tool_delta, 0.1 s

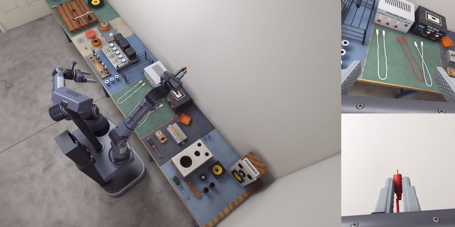R 107 979 742, 66 3 75, 75 0 -66, 12. L -513 1391 974, 74 61 29, 56 -31 -77, 110. Base. Camera 1779, 4 89 45, 100 -4 0

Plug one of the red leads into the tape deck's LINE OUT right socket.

R500501500500500500488 L500500500500500500500 B500548516
